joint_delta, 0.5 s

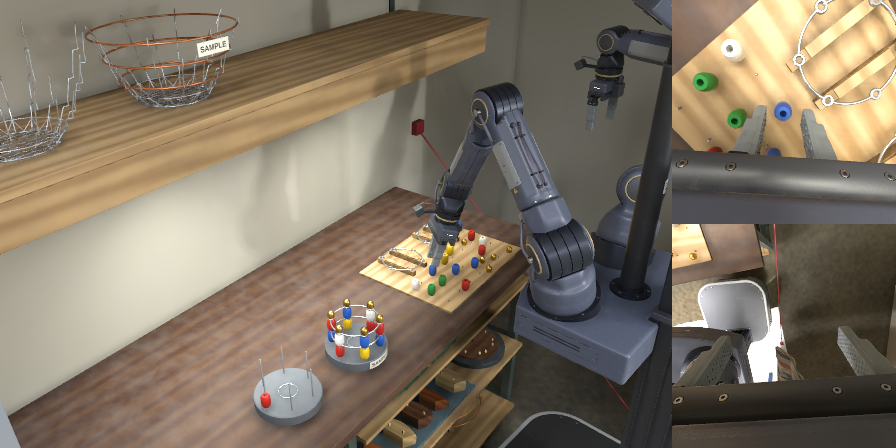R joints -17 -19 -22 102 -27 93 -6, 278 -377 377, 0 0 -100, 0 -100 0, 110. L joints -33 49 -20 107 -35 31 102, 468 117 65, 14 19 -97, 80 -60 0, 36. Torso joints 564. Base. Camera -429 1287 993, 65 -59 -48, -69 -73 -4

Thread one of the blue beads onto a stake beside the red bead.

L502555484495495449519500 B500500500
